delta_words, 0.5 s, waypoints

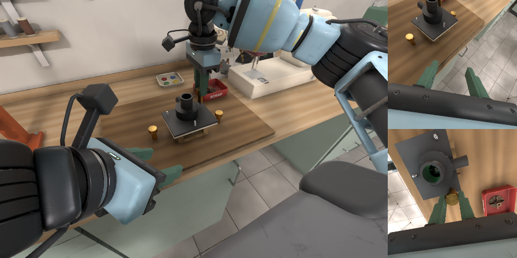R 20 266 441, -1 100 0, -40 -1 92, 25. L -58 245 165, 39 68 62, 84 1 -54, 56. Base. Head -29 45. Camera 1307, 0 70 71, 100 0 0

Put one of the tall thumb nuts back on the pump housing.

R down 11 tipaway 0 close 8 L right 0
